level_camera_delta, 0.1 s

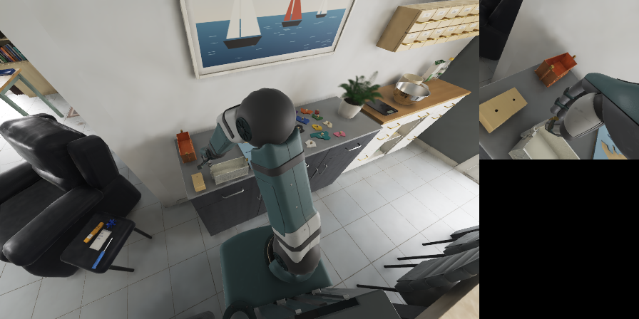R -160 655 493, 0 100 0, -57 0 82, 14, tips 16 32 124, 21 60 125, 4 61 126. Base. Head -12 52. Camera 809, 0 78 62, 100 0 0

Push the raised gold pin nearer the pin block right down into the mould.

R500486500500500500499t500500500i500501500m500501500 B500500500
